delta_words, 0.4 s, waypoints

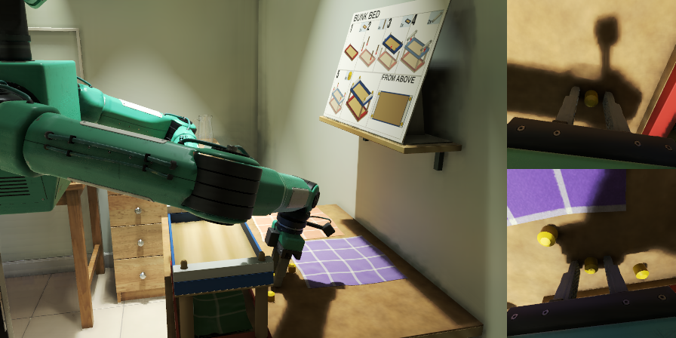R 53 504 888, -25 97 -6, 22 0 -98, 36. L -161 505 1038, 1 100 0, 22 0 -98, 36. Base. Camera 518, 0 26 96, 100 0 0

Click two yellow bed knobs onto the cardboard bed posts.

R tipaway 0 close 36 L near 1 close 36
